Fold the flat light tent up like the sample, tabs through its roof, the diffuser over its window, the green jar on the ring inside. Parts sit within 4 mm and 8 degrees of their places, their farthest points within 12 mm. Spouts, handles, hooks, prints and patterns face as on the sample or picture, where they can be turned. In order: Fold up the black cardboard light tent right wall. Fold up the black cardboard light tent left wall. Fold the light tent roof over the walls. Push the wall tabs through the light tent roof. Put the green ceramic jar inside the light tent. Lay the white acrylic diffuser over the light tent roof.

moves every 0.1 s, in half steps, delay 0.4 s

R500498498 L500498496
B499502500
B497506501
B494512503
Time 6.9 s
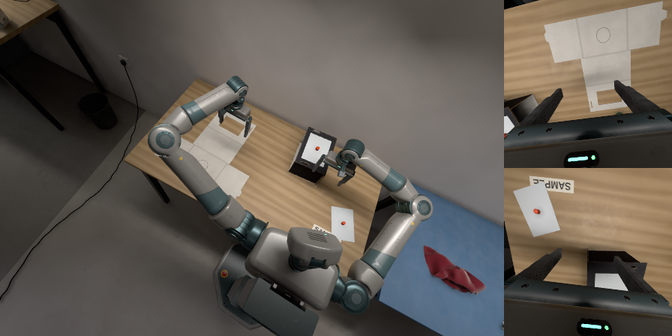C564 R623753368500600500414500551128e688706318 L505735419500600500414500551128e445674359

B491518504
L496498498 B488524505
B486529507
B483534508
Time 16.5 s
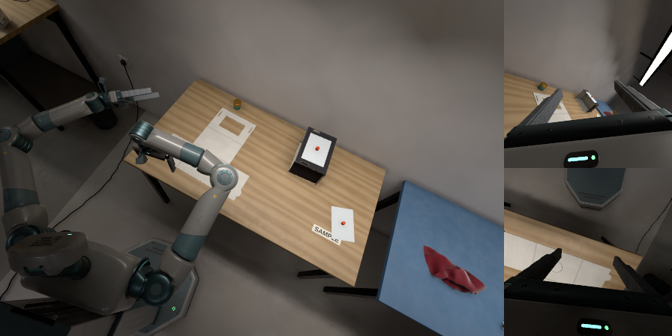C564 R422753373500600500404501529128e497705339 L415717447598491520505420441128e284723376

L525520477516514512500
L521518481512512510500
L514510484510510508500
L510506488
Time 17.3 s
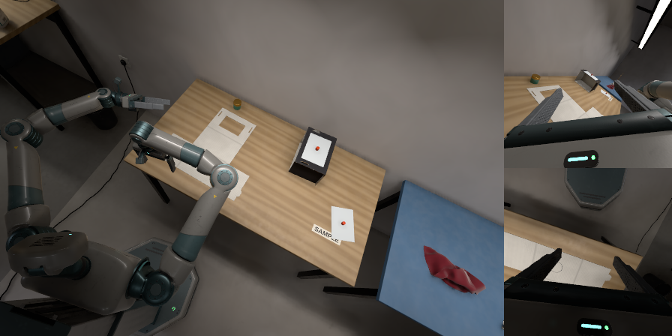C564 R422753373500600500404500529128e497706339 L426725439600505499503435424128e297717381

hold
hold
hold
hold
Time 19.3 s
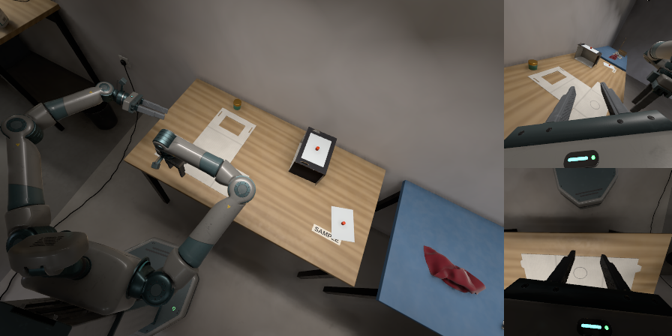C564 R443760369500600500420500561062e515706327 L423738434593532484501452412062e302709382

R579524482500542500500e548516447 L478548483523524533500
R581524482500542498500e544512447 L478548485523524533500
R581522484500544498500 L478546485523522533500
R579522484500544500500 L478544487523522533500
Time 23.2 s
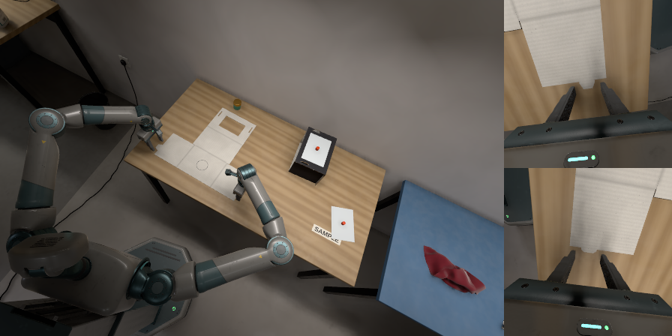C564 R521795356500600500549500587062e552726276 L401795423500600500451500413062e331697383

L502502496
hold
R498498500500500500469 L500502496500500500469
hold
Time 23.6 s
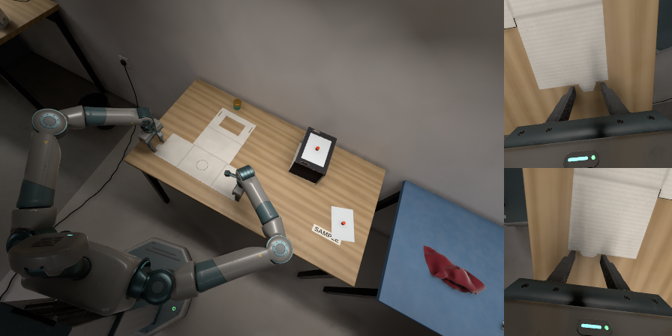C564 R520798356500600500549500587062e552728277 L402797423500600500451500413062e332699384

hold
hold
R498496500500500498500 L498498498
R498484500496500492500e493486520 L498486498504500508500
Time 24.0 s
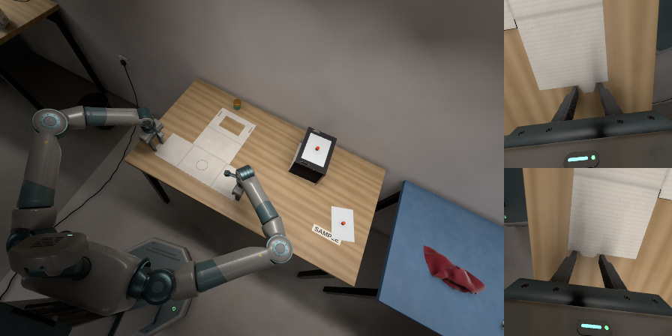C564 R520798357500600500549500587040e551728277 L402797423500600500451500413039e332699384

R498468500490500484500e487474538 L498470498510500516500e532484495
R494450500489500480500 L502450496511500518500e536478493
R490436502492500486500 L506438494508500514500e526478491
R480424507502500502500 L514426488498500496500
R470416513511498520500 L525418483489500480500
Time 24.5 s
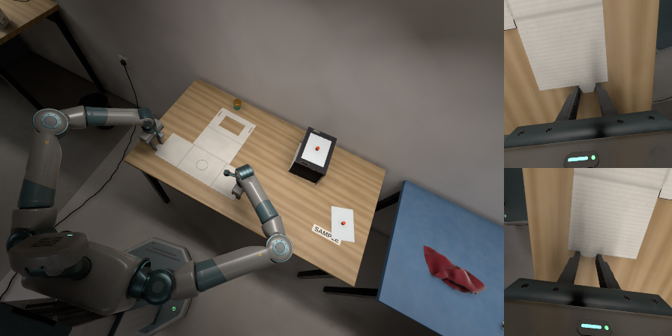C564 R520797357501600500549500587039e551727278 L402797423499600501451500413039e333699384

R457412521519498533500 L537414475481500465500
R449414526523500539500 L547416469477500459500
R441420532525500541500 L557422466477500457500
R433428536525500543500 L563430464477500459500
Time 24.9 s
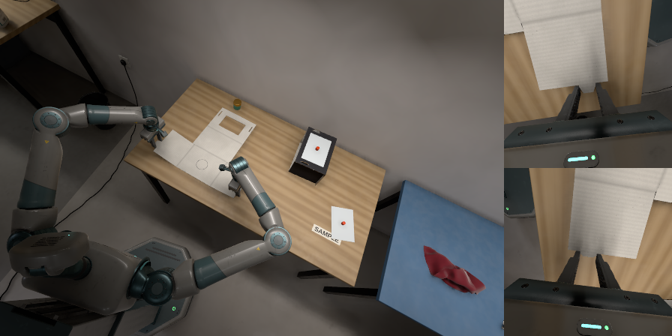C564 R518786357509599495549500587039e549721284 L403786423491599505451500413039e337694382

R427440538523500543500 L569442460477500459500e482522507
R425452540523500541500 L573452458477500459500e486530510
R425464540523500541500 L573466456477502457500e488540514
R425474540523500541500 L571478458477500457500
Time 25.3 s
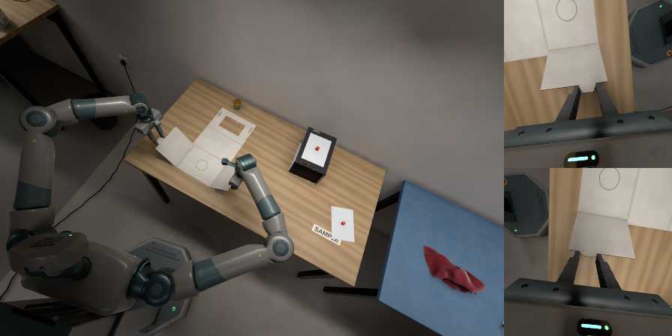C564 R510771362487599508549500587039e550719279 L412771418514599492451500413039e329693382

R433486536523500539500e504528492 L563488462477500459500
R439492532521500537500e506530486 L557496466479500463500
R453498523517500527500 L543502473485500474500
R468502515509500518500 L529504481491500482500
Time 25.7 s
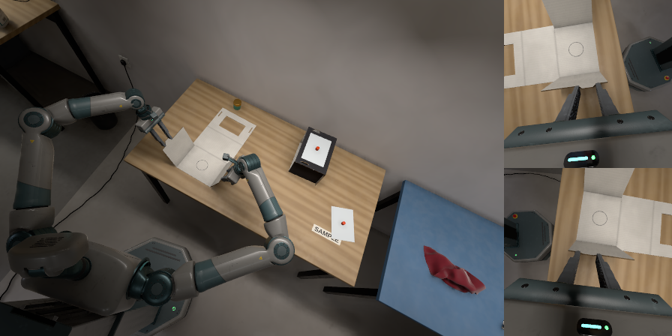C564 R497763369463591521549500587039e551721278 L425763410537591479451500413039e325697383

R482502507
R492502504502500504500 L506506494
R496502500
R498502498500500500500
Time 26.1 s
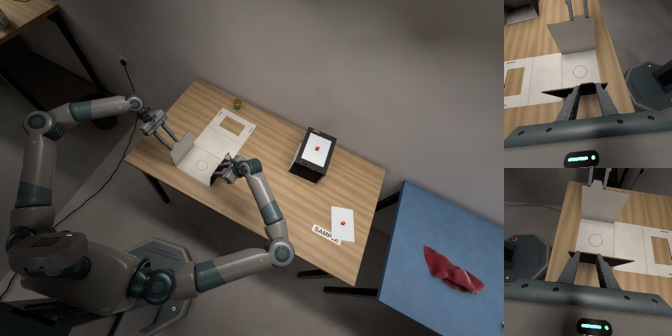C564 R487761374446578531549500587039e552725275 L434761405554578469451500413039e322705385

hold
R498502498500500498523
hold
hold
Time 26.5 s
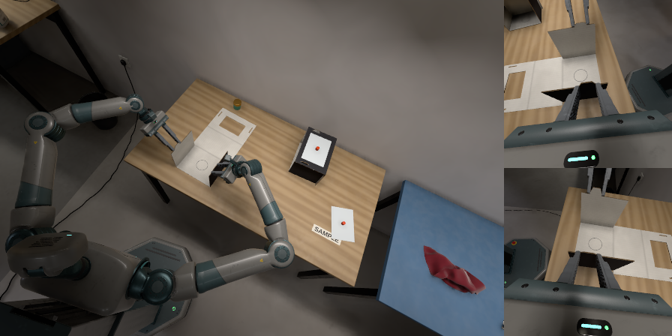C564 R486761375444576532549500587039e552727275 L436761404556576468451500413039e322708386

hold
R500504496
R508482490
R522458491500500500500
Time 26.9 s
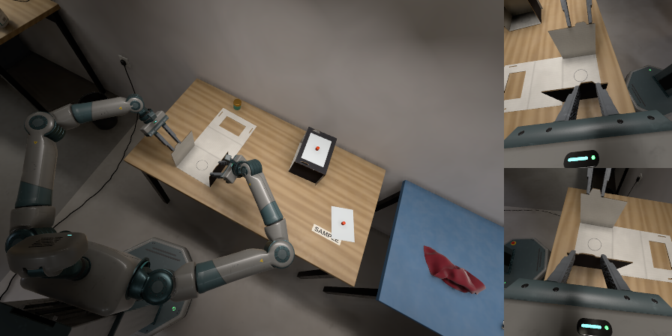C564 R486761375444576533549499587061e552727275 L436761404556576468450500413039e322708386

R541446521508506508500
R556454556518514517500 L496504498
R564466582523518523500 L492502492508498498500
R567468590527522525460 L486500484514500494500
R565466592529522525460e498526512 L479498469524500487500
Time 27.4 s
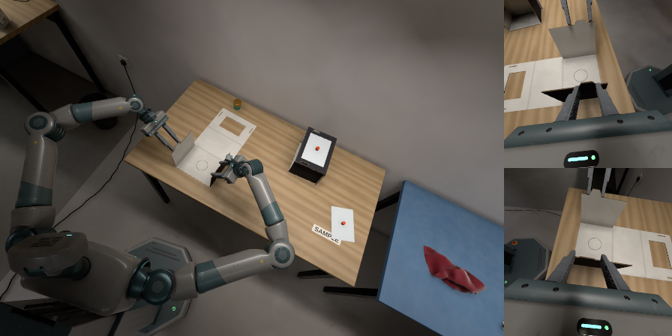C564 R488758375444576532549499587062e552726274 L436761404556576468450500413039e322708386

R565466592529522525460e494526516 L473496459533500483500
R565468594527522525479e491530526 L467498451539500479500
R565470594527522525500e489536536 L466502449539502479500
R565472596527522527500e487536540 L466506447539502479500
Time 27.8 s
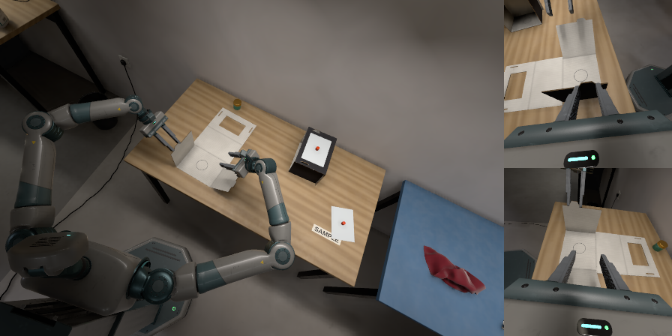C564 R499751387439564546557496582045e552729274 L435761403558576471451504413039e319707385

R561474598529522527500e483542545 L468510447539502481500e433476468
R559476600529524525500 L468516447539502483500e445466466
R557478600529524525500 L471518451534504485500e461466473
R553482602527524525500 L477518459526504489500e473482481
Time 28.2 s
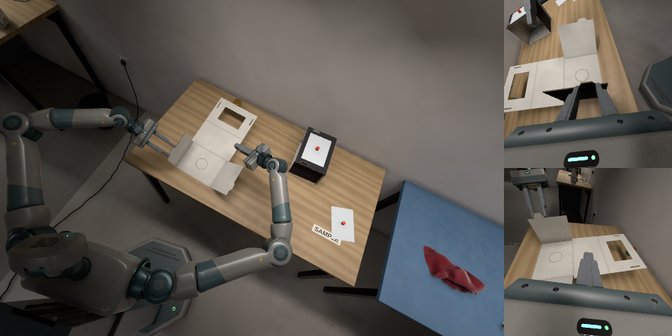C564 R509746401437547561567493574000e551733278 L431759397566574486454526415039e303703380

R551484602527522527500 L483516469518502493500e482494489
R547482603527522527500 L491512480e494502498
R545484599527522525500 L494510488502502500500
R536486579521518521500
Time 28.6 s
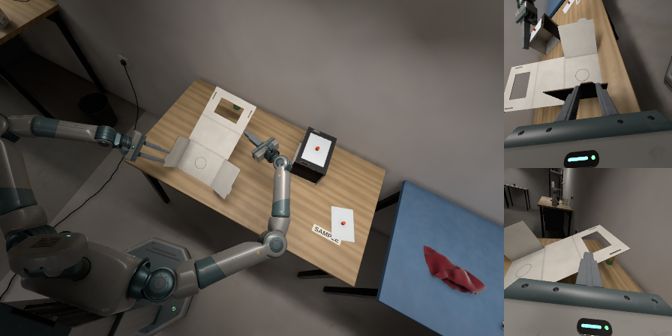C564 R522741421441523577578493562000e548741286 L426760387577563506460555426039e291697374

R524492555516514514500
R513492528510508508500
hold
hold
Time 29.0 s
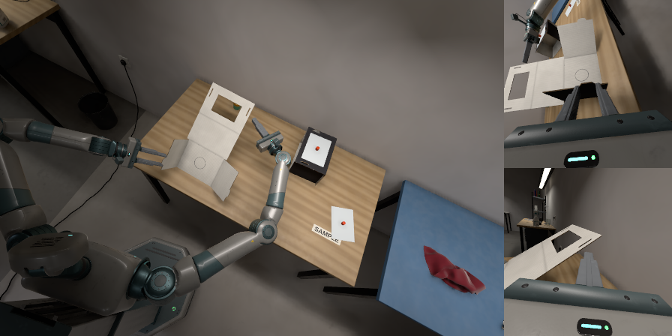C564 R531738440449501586586497551000e540750301 L424761384580559511463563432039e288697372

hold
hold
hold
hold
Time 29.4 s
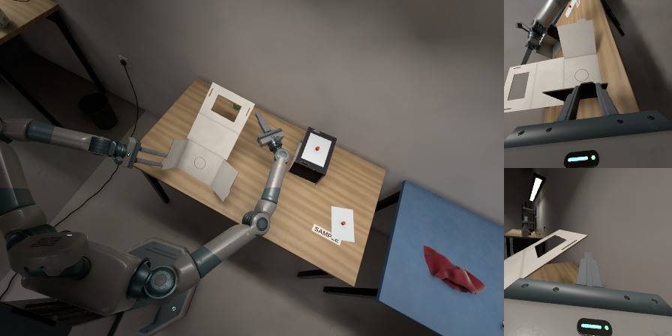C564 R535737447455491589589500546000e534753308 L424761384580559510463563432039e288697372

R485484528
R472470555
R460456569
R458452559
R469454529 L500506500494500506500
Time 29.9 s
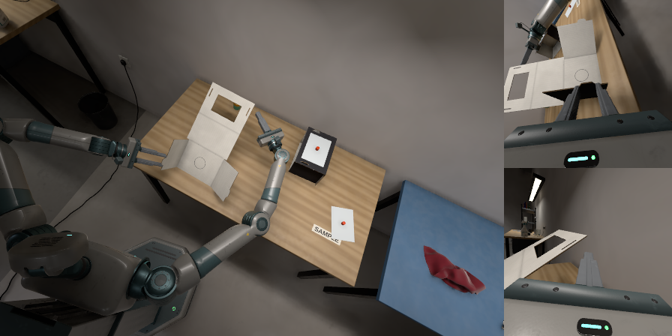C564 R535737447455491589589500545000e534753308 L424761384580559510463563432039e288697372

R480462501502500500500 L504504506490500510500
R487468482502498502500 L512502516484500514500
R485472474502496502500 L517498527478500515500
R481474469502494502500 L519498533473500517500
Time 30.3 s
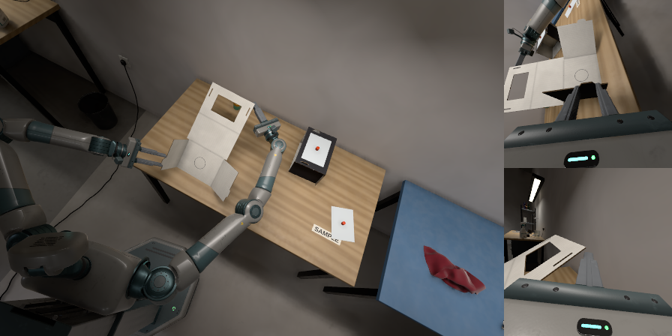C564 R528730459454491588589500546000e526746320 L423761384580559510462563432039e288697372

R475478465504492500500 L519500535473500517500
R471482457504490500500 L521502539471498517500
R468486449504490502500 L523504541471496517500
R464490439504486502500 L525508543469496519500
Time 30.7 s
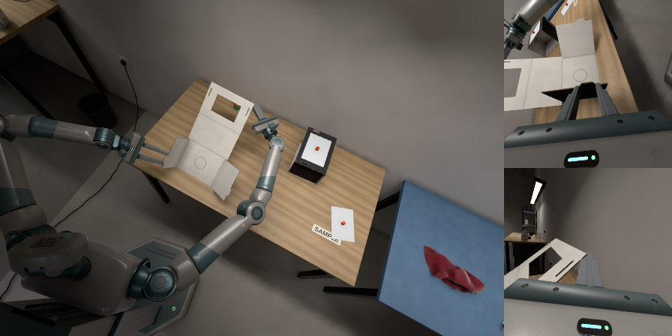C564 R526725456454490588588500547000e528745318 L426760387576565502458552425039e292694373

R458494433504482502500 L525512543467496519500
R454500431502482502500 L523514541469498519500
R454504429502482502500 L521516539471498517500
R452506425502480500500 L517518533475498517500
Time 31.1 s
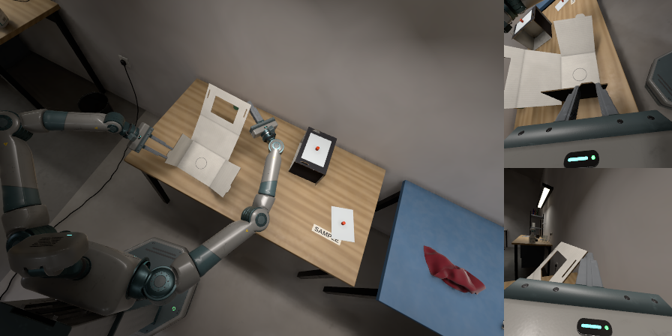C564 R521722449449488585586500551000e533747312 L429759394568572489453532418039e300699378

R448506418502478498500 L513518526480498515500
R441502408498476498500e528504449 L509516518486498512500
R435498398496472496500
R431500394492468492500
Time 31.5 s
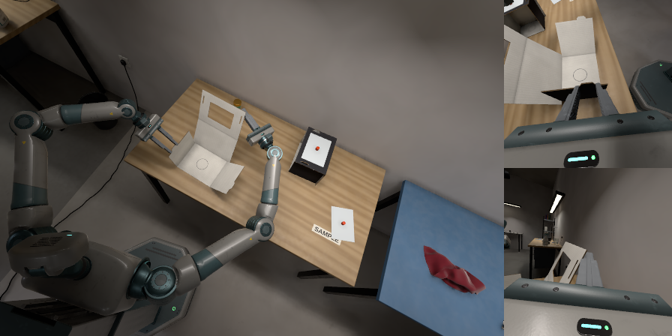C564 R514722438442486580581500559000e538752302 L433759400561575476450513414039e313704383

R431508396488464486500
R433520404487464482500
R437530410485466476500
R444538420483470473500
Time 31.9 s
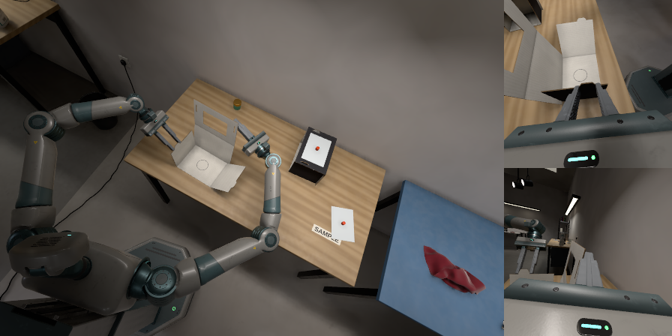C564 R504723420429488570570500571000e543753292 L436761404557576468451500413039e322706385

R450540428483472469500
R454550437481478467500
R460554445481486465500
R469554455483492467500
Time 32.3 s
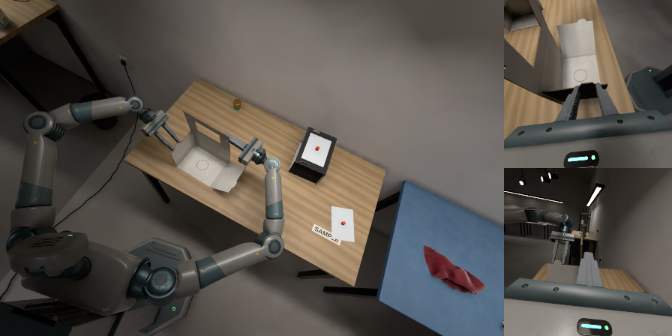C564 R492727403416502554554499584000e547750285 L436761404557576468451500413039e322706385

R477548467487496472500e506468492
R487532482491498482500e502480500
R494518492494500490500e500490504
Re498500508
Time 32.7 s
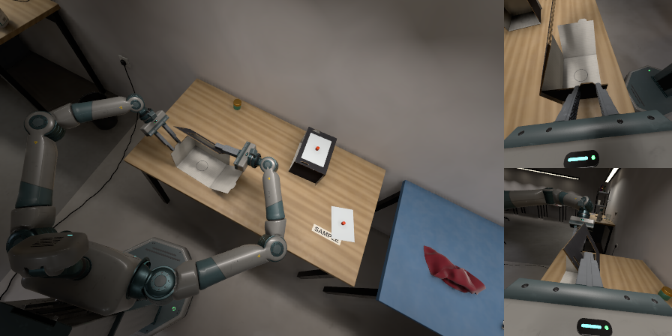C564 R486734393412521543544499590000e549744282 L436761404556576467450499413039e323706385

hold
hold
hold
hold
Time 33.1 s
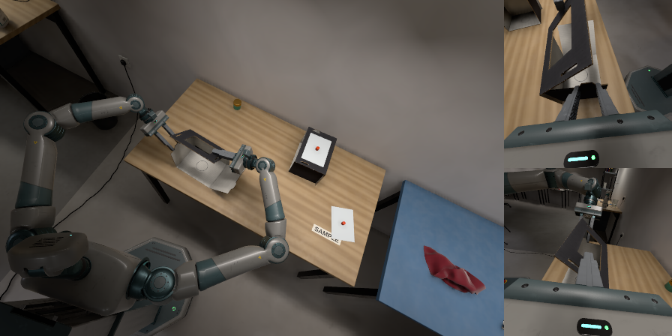C564 R483741389415535540543500590000e550740280 L436761404556576467450499413039e323706385

R496506498498504494500
R492514494494506488500 L498508498
R490520492493508482500
R490522490491508482500 L500508498
R492524492491508482500
R492524492491508482500
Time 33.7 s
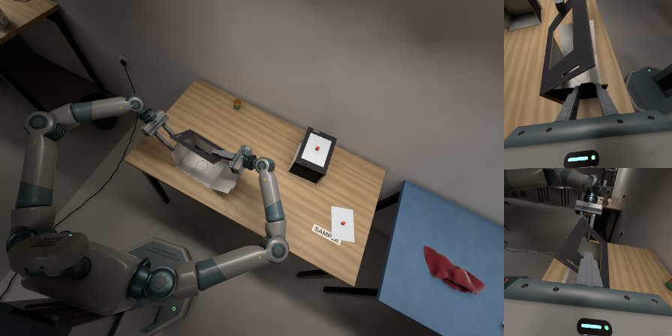C564 R483742389416536540543500590000e550740280 L436761404556576467450499413039e322706385

R492524492491508482500 L498508500
R494522494490506484500 L498508500502500500511
R494516496494504490500
hold
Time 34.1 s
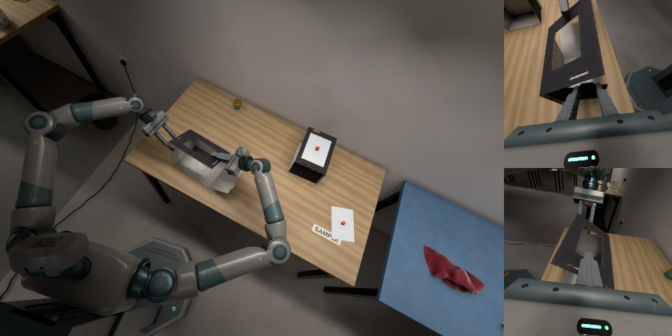C564 R481746387423548542548500588000e551736278 L436761404556576468451500413039e323706385

hold
L496508500500500500500
L496506500494502488500
L496504500487506476500
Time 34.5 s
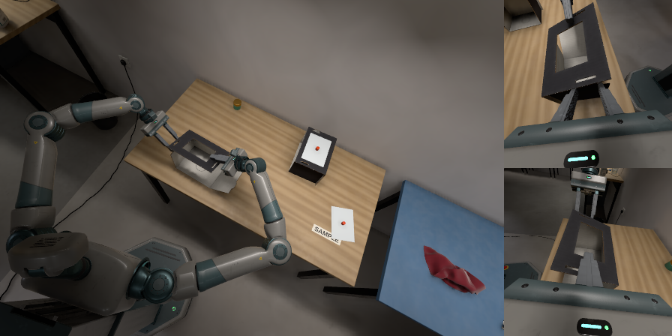C564 R481750386429557542551500586000e551734278 L436761404557576468451500413050e323706385

L494504502481506465500
L496506502477502463500
L496508500475500463500
R498498500 L496512500477500465500
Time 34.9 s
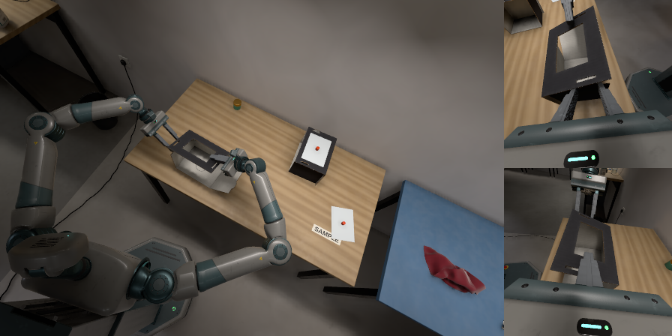C564 R481750386429557542551500586000e551734278 L436761404559573466450500413050e322708386

L496520500485500476500
L498528500
L500528498e504520500
L500522496e508506502
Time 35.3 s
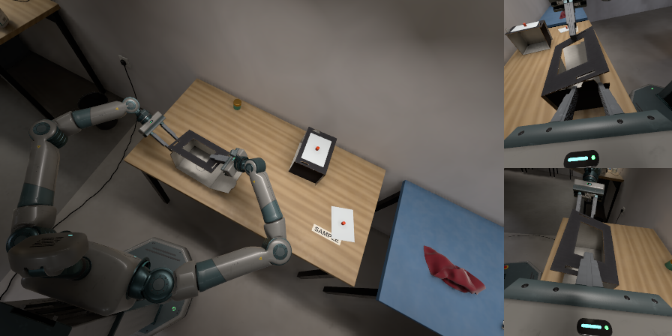C564 R481750386429557542551500586000e551734278 L436761404573552456448500414050e315723387

Re498496504 L500514496e506502502
Le504504500
hold
hold
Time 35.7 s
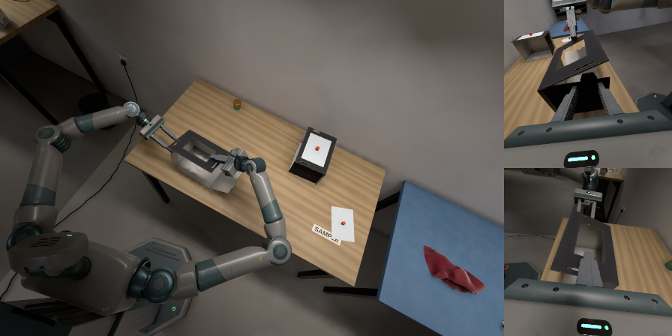C564 R481750386429557542551500586000e551733278 L436766404577543454448500414050e313733387

hold
hold
hold
R496508498 L498502498
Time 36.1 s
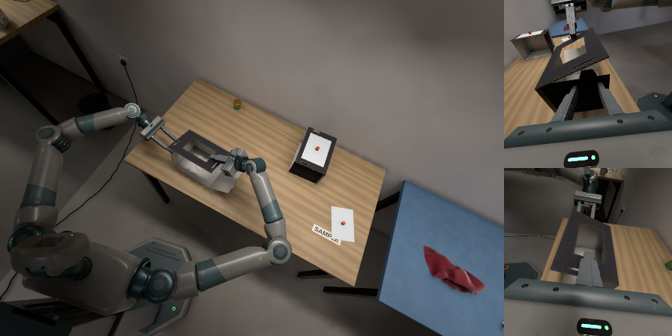C564 R481750386429557542551500586000e551733278 L436767404577544454449500414050e313733387

R496514496 L498506498
R496518496 L500506498
R496514498
R496512498
R496512498 L498498498
hold
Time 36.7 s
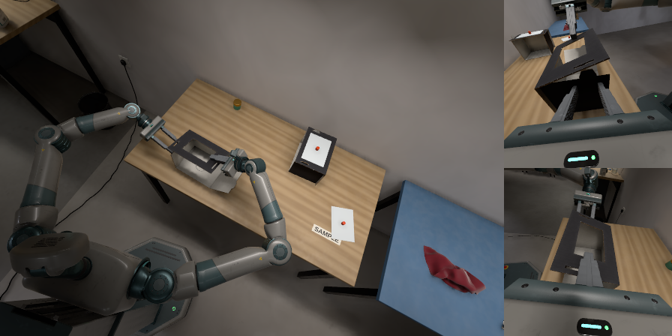C564 R481751386429557542551500586000e551734278 L436768404577544454448500414050e313733387

hold
hold
hold
L482494509490492508540
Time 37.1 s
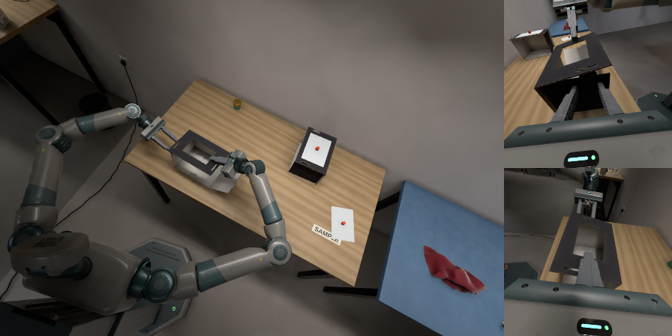C564 R480753385429557542551500586000e552735277 L436768404577544454448500414050e314733387

L467488521477484517540
L461480531471478523530
L467472527469478525500
L481458517469478525500
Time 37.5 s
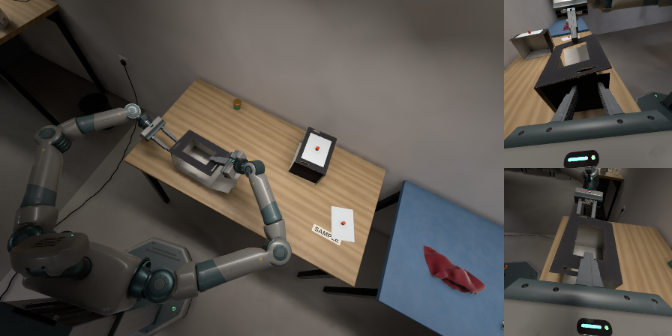C564 R480754385429557542551500586000e552735277 L436768404577544454449500414054e314733387

L494450506469478525500
L504452500469478523500
L508464498469478525500
L518480493469478525500e528460501
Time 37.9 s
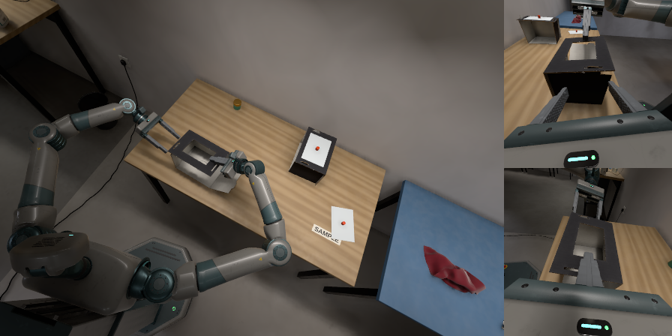C564 R480754385429557542551500586000e552735277 L430765409577546455461478410100e311728386

L529490483471478523500e530462501
L539500475482484515500
L543508473
L539512477498498502500
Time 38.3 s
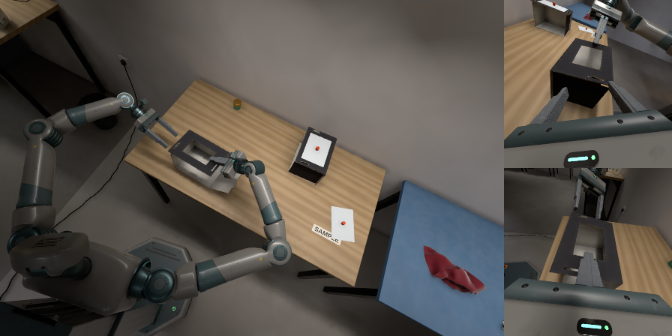C564 R480754385429557542551500586000e552735277 L431757410575550457479456413100e312720386

R504498496500500498500 L527514483
R537490483498500496500 L512510488
R573486468494500492500
R599506457490500486500
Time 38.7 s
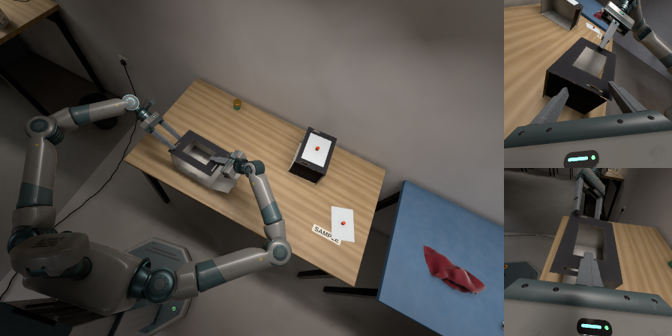C564 R480754385429557542551500586000e552735277 L438757406574552458491445417100e317715386

R608536451489498480500 L498498498
R608560449487498476500
R610568449485498474500e507494470
R608568449485498474500
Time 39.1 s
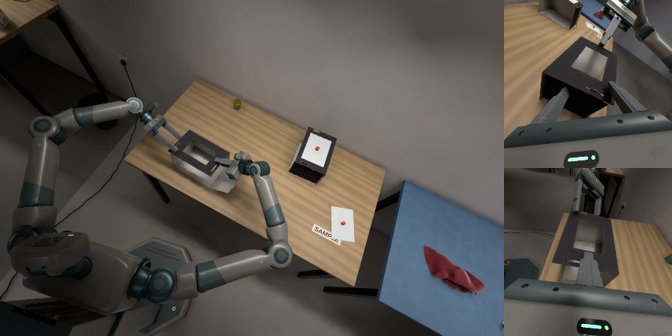C564 R489753382431560541551500586000e552734274 L441759404574551457491445417100e319716386

R604566451485498474500
R579562460
R547558475494500490500
R508556494
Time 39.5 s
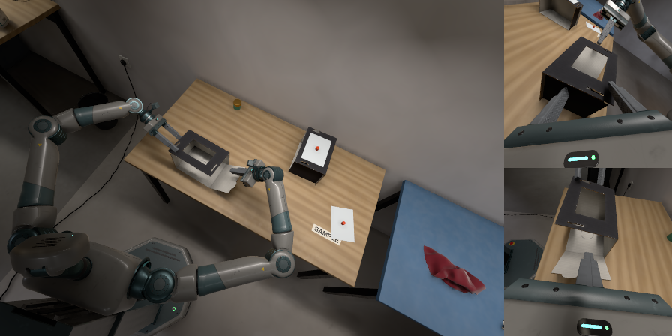C564 R506762374439570536550500586000e554734267 L441759404574551457491445417100e319716387

R480550509
R459526521
R451496527500500500500
R443462530506500508500
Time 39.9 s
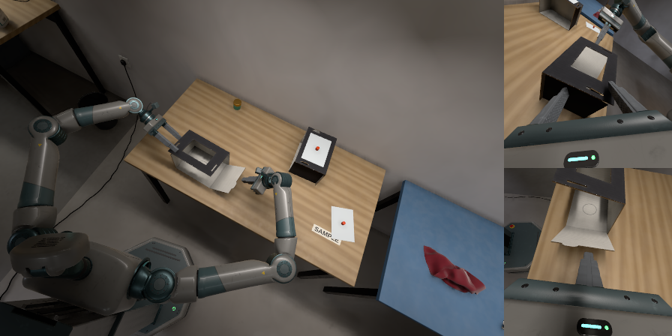C564 R521773367447579531550500587000e555734263 L441759404574551457491445417100e319716387

R437442534511500518500
R429440538515500526500e495504522
R423448542517500531500e495510520
R417460545519500531500e493520526
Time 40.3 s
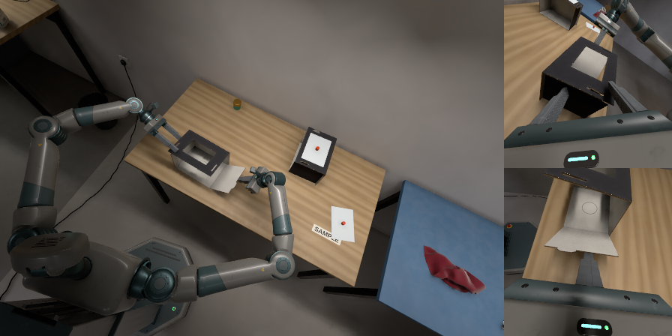C564 R516780370447579530550500587000e554736265 L441759404574551457491445417100e319716387

R419472544517500529500e493522526
R435482534511500520500e493516526
R457490523e493514526
R478494509e496508516
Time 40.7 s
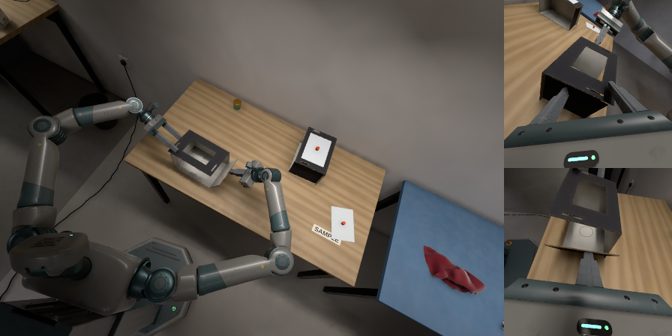C564 R503769378436567537550500587000e554736269 L441759404574551457491445417100e319716387

hold
hold
hold
hold
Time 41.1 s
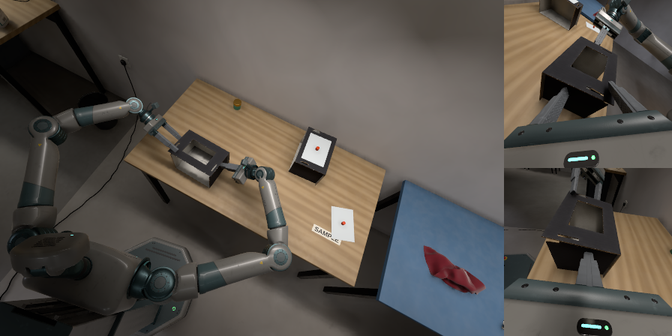C564 R493767384429557541550500587000e553739272 L441759404574551457491445417100e319716387

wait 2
L498502498
L498504498
L498508498
L498508498
L498512498
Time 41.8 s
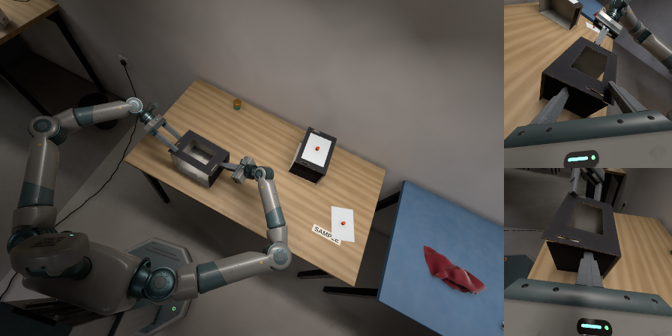C564 R492767384429557541550500587000e552740273 L441759404574551457491445417100e319716387

L498512498
L498510498
hold
hold
